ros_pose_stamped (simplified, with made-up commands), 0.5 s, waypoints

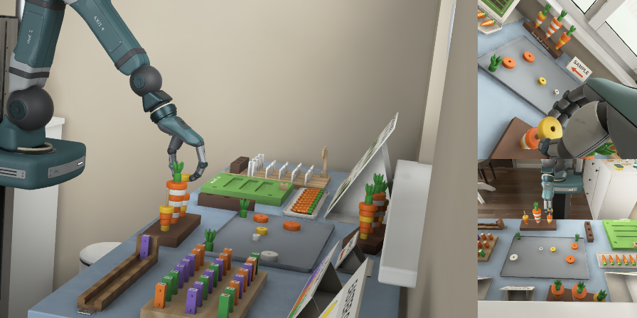R 486 -32 128, 0 0 -100, 99 -11 0, 31, tips 15 24 124, 24 69 125, 6 69 125. Base. Camera 1016 -1806 515, -22 96 -18, 97 24 10
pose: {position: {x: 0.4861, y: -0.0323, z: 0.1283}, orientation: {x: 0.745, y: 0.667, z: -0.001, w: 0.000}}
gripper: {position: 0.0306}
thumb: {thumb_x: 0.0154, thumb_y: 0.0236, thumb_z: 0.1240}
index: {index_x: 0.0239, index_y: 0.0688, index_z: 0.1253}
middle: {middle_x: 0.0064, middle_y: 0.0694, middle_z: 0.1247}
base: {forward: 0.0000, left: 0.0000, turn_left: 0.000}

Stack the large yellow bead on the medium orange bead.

pose: {position: {x: 0.4868, y: -0.0335, z: 0.1212}, orientation: {x: 0.745, y: 0.667, z: -0.002, w: 0.001}}
gripper: {position: 0.0157}
thumb: {thumb_x: 0.0163, thumb_y: 0.0359, thumb_z: 0.1212}
index: {index_x: 0.0228, index_y: 0.0611, index_z: 0.1235}
middle: {middle_x: 0.0063, middle_y: 0.0637, middle_z: 0.1229}
